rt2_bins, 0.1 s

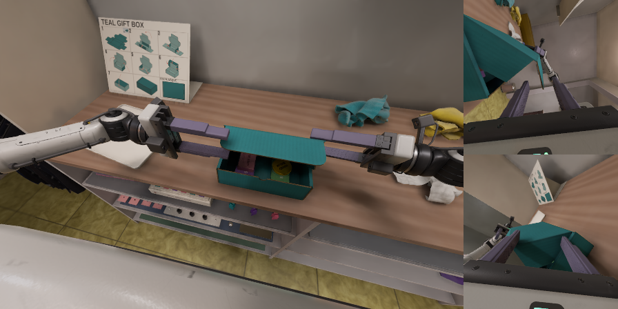R 477 -138 140, 25 95 -20, 40 -29 -87, 99. L 379 81 190, -3 -100 0, -4 0 100, 56. Base. Head 11 52. Camera 144 15 463, 61 12 -78, 20 -98 0

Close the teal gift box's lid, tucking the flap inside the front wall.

0 128 128 128 128 128 128 56 127 137 139 129 130 128 129 128 128 128 128 128
